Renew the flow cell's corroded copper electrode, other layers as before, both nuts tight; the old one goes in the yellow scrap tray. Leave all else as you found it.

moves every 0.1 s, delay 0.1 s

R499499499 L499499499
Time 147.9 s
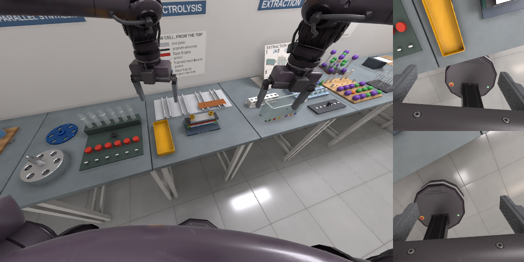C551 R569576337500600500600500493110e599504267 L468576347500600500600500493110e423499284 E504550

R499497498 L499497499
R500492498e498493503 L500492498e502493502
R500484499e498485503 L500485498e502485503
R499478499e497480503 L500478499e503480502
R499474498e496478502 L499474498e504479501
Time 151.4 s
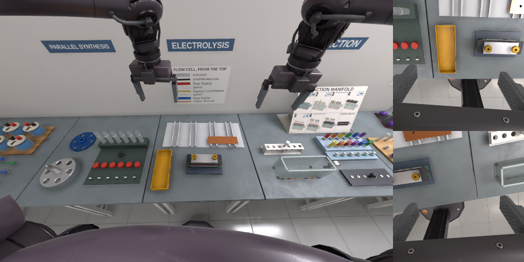C551 R569576336500600500600500493110e597504263 L468576346500600500600500493110e422499282 E504550

B526482523
B520486517
B513491512
B506496505
hold
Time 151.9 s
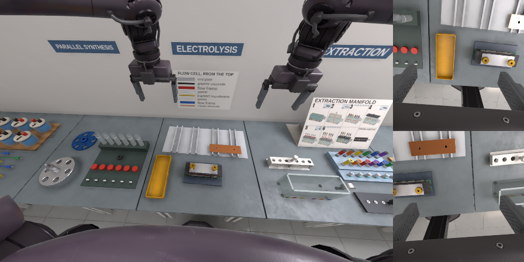C551 R569576336500600500600500493110e598504265 L468576346500600500600500493110e422499283 E504550

hold
hold
hold
hold
hold
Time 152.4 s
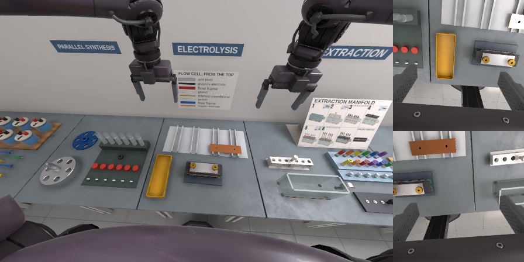C551 R569576337500600500600500493110e599504268 L468576347500600500600500493110e424499285 E504550

hold
hold
L499499497
R499499498 E496508
E488522
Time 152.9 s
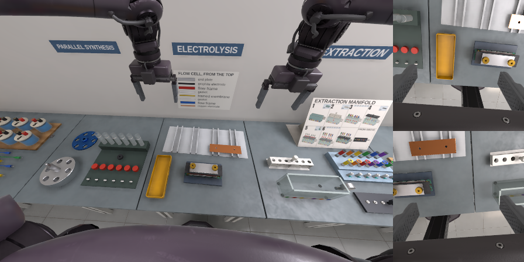C551 R569576336500600500600500493110e599504267 L468576347500600500600500493110e423499284 E504550

E482532
E485527
hold
hold
hold
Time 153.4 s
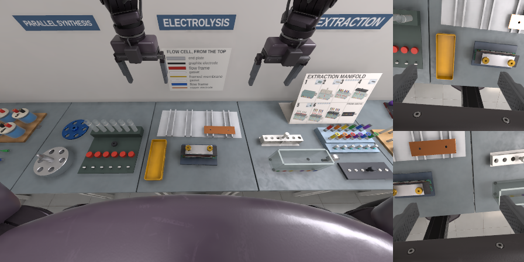C558 R562574342500600500600500500110e596502275 L460574346500600500600500499110e420497280 E500557

hold
hold
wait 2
L499502498500501500500
L497508497499505500500
L494518494499512500500e493511508
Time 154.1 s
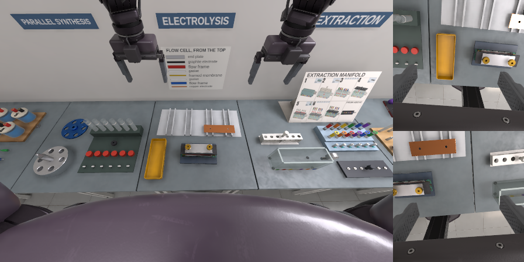C558 R561574343500600500600500500110e596502276 L460574346500600500600500498110e420497280 E500557

L492529491498518501500e487517511
L490537488498524501500e483522513
L489543484497529500500e479526512
L489547480497533499500e476531511
L489548477498535498500e474534508
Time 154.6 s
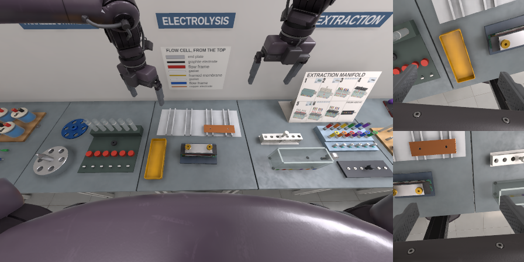C558 R561574343500600500600500500110e596502276 L455594340498600495589500455110e411506285 E500557

L490546475499536498500e474535505
L491543473501537498500e475535501
L492539473501536498500e476534498
L493533474501532498500e480532497
L494527477502528498500e482527494
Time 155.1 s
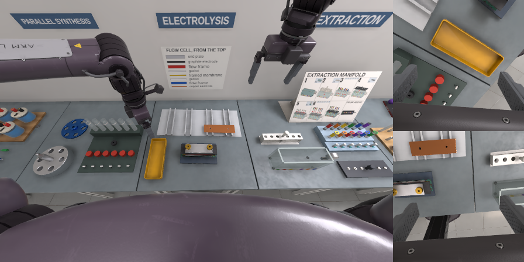C558 R561573343500600500600500500110e596502276 L450620325499600497535497406110e394529285 E500557

L495521481502523498500e485522493
L496515485502518499500e489517494
L498509489502512500500e495511497
L499504493501506500500
hold
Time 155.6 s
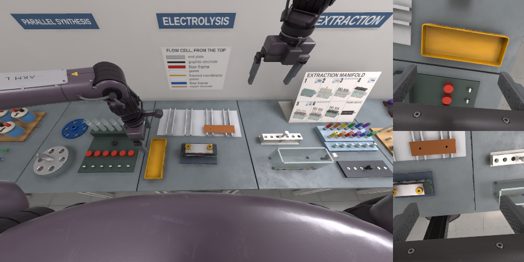C558 R561574343500600500600500500110e596502276 L448628318500600500506500400110e388536282 E500557

hold
L501499499500500500500
hold
hold
L501498498
hold
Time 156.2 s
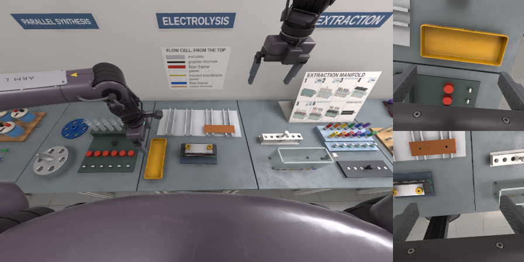C558 R561574343500600500600500500110e596502276 L448628318500600500505500400110e388537281 E500557

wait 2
R501500498
R504500497501499499500
R509500493502497498500
R516501489503494498500e509497487
R521503484504491497500e513495479
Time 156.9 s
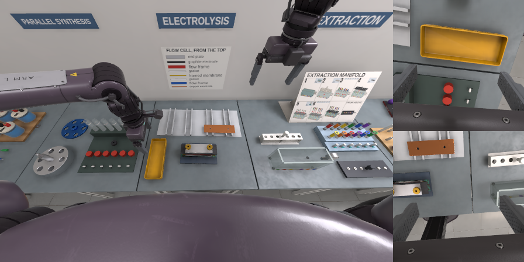C558 R563574341501600501600499502110e598502274 L448627318500600500505500400110e388536281 E500557

R522505479505489496500e517497474
R521509474505486496500e520500471
R517513472505485497500e521504469
R510516470505484499500e521507468
R502518469505483500500e520510470
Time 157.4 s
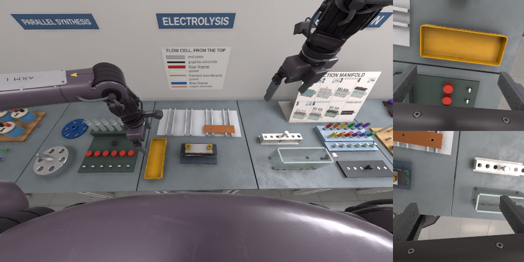C558 R574578330506599511597491524110e609502258 L448627318500600500505500400110e388537282 E500557

R495518471505483501500e518512474
R491517473504485501500e515513479
R488515477503487501500e512512485 L499500499
R488512482503490502500e508509488
R492507488502493501500
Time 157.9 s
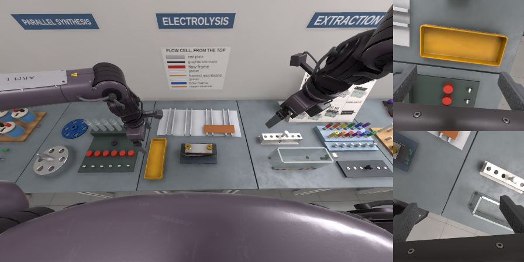C558 R571588316500598521585489551110e618509244 L448627318500600500505500400110e387537282 E500557

R496502494
hold
hold
hold
hold
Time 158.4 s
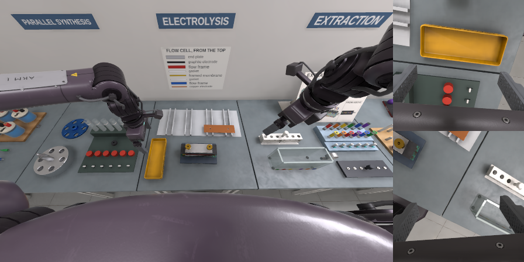C558 R569590313497597523582489556110e620510241 L448628318500600500505500400110e388537282 E500557

hold
R500499498
R500499497
R500499497
hold
hold
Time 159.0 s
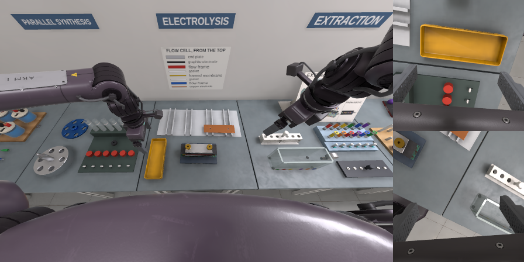C558 R569590312497597523582489556110e620511241 L448628318500600500505500400110e388537282 E500557

hold
R500499499500500501500
R501499500500502502500
R503499500501504503500
R505499501501506504500e506508494
R506500501501507506500e506510493
R506501502501508508500e508514492
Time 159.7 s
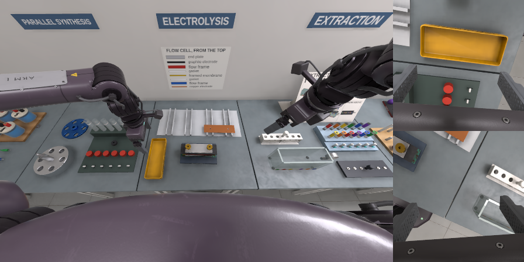C558 R571590313494597523585493551110e622514239 L448627318500600500505500400110e388537282 E500557

R505501503501510509500e509517492
R504502503500511510500e511521493
R502504503500511512500e510525494
R500506504499511513500e510527496
R496508504498510514500e510531499
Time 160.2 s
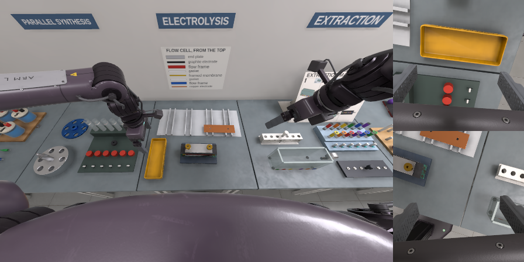C558 R573592316479594527594512532110e629529234 L448627318500600500505500400110e387537282 E500557

R490510505498509515500e509534502
R485510506497508516500e507535506
R479511506496507516500e505538512
R472511506495505515500
R465511505494502514500e500540525
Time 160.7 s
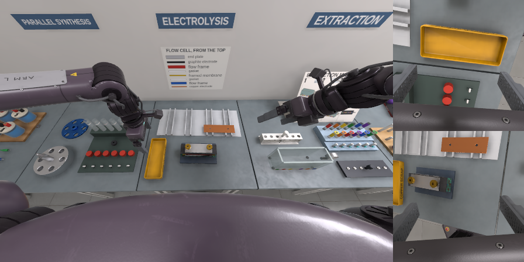C558 R565598320456586526590541516110e632548239 L448627318500600500505500400110e387537282 E500557

R459511504493500513500e496538530
R454509504493498511500e492533538
R450508502493496509500e489526540
R448507498493494506500e485519544
R448507495493492503500e481511548
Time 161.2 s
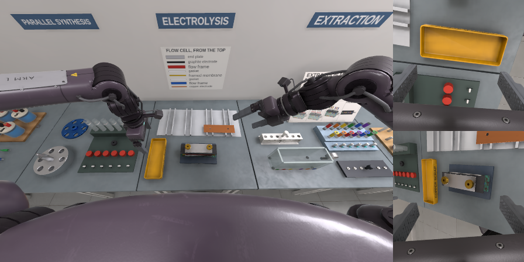C558 R543603323438577515579560511110e629562253 L448627318500600500505500400110e387536282 E500557

R450507492493491500500e478506548
R454508490494491497500e476499546
R460510489495491494500e474491544
R466511488497491491500e472484542
R474512488498492489500e470481539
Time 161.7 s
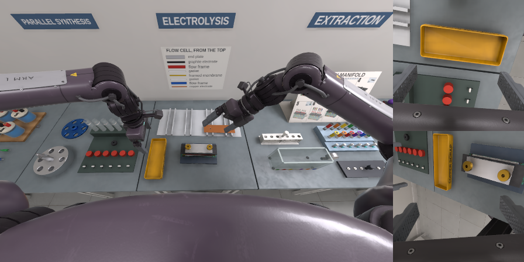C558 R517608319440580494578560516110e617563278 L448627318500600500505500400110e388536281 E500557

R481514490499493487500e470478533
R488515493501494486500e470475530
R495514496502495485500e472472525
R501513499503497485500e472470519
R506512502504498485500e474472515
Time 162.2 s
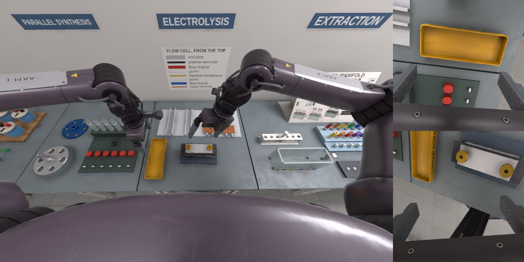C558 R508616315463592487588539527110e602550295 L448628318500600500505500400110e388537281 E500557

R509510504505498486500e474475512
R511508506505499487500e476477509
R513505507505500488500e479478506
R513503507505500490500e482480503
R511502507504500492500e485484502
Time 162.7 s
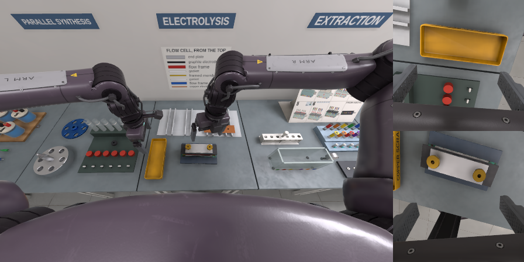C558 R513622318489599495594512531110e589536301 L448628318500600500505500400110e388537281 E500557

R509501505503500494500e488490502
R507500504502500495500e492494502
R505500502e495496501
hold
R501499498501500500500
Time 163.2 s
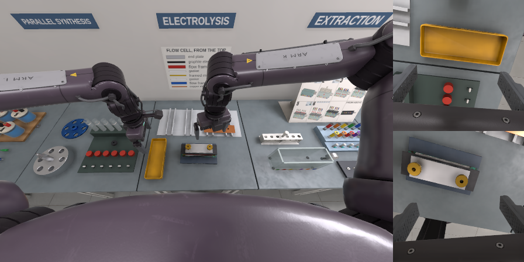C558 R517622322500600499595500531110e584530302 L448627318500600500505500400110e388536281 E500557

hold
hold
R500508499
R501518499
R501530499
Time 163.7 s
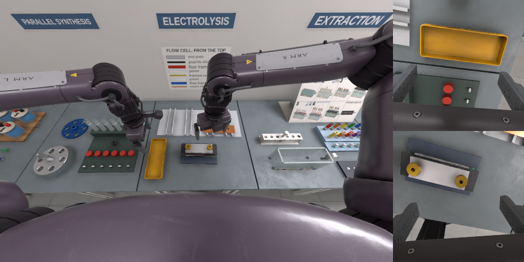C558 R517624321500600500595500531110e584531302 L448628318500600500505500400110e388537282 E500557

R501538499
R501540499e492522507
R501538499e492520506
R501529499e494516504
R501519499e497510502
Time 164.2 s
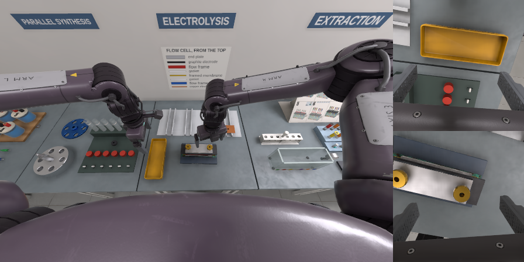C558 R517644321500600500595500531110e581542305 L448628318500600500505500400110e388537281 E500557

R501508499
hold
R501499499
hold
hold
hold
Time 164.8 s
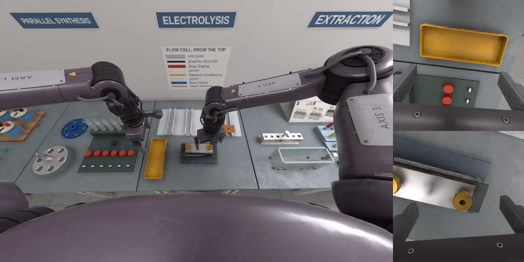C558 R517648322500600500595500531110e580543306 L448627318500600500505500400110e388536281 E500557

hold
R501500499
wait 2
R501499499
hold
R503503499500500500460
R505510498500500500460
R506515497500500500460
R504516498
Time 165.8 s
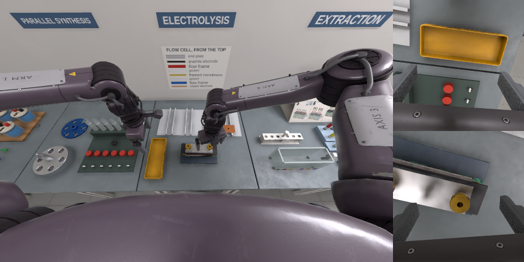C558 R518651321500600500595500531108e580545306 L448627318500600500505500400110e388536281 E500557

R502512499500500500460
R501505499500500500460
hold
hold
hold
